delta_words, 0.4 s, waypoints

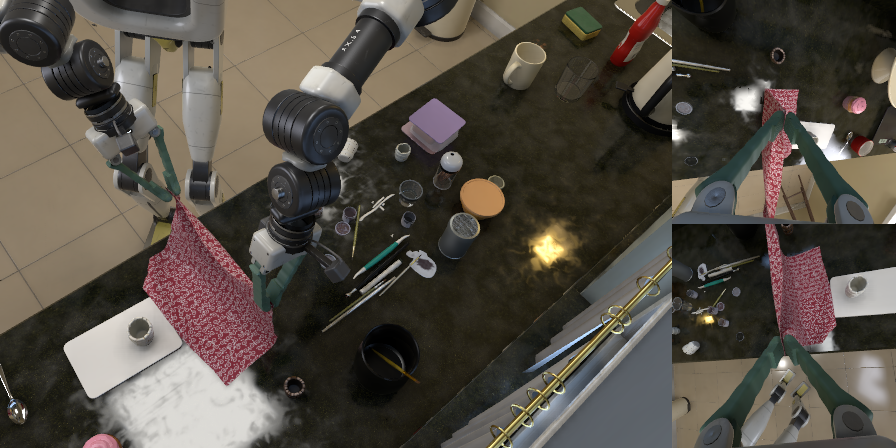R -193 868 566, 43 87 -23, -72 18 -67, 1. L -10 871 373, -17 95 -25, -73 -29 -62, 1. Camera 1065, 10 85 51, 99 -12 0

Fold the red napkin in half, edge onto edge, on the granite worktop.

R left 46 up 56 near 39 tipnear 1 cw 1 tipleft 2 close 1 L left 43 up 56 near 37 tipnear 8 tipleft 4 close 1
